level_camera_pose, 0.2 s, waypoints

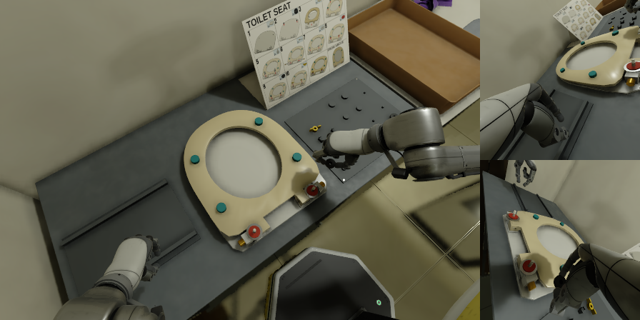R 226 621 300, -3 100 1, -95 -3 31, 12, tips 17 31 122, 18 70 123, 7 48 68, -11 46 60. L -225 606 51, 0 100 0, 7 0 -100, 5, tips 16 -35 135, 17 -65 135, 7 -47 81, -11 -43 71. Base. Camera 711, -4 89 46, 100 4 0
R557655325497600501405497531012t500500500i500500500m500500500r500500500 L444651263500600500507500400005t500500500i500500500m500500500r500500500 B500500500

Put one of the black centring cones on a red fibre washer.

R545652316497600501404497529000t500510498i502490496
